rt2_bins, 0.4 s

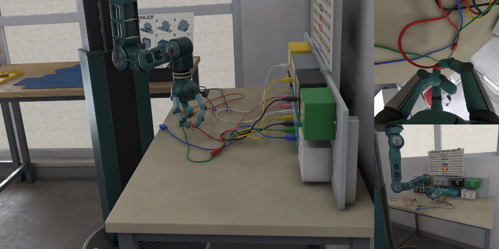R 391 36 64, 62 -20 -76, 73 -23 65, 21, tips 0 29 105, 12 7 150, -11 6 150. Base. Camera 1610 -647 554, -83 45 -33, 50 86 -7

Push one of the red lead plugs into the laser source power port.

0 89 195 132 128 128 222 245 128 128 128 128 128 128 128 128 128 128 128 128
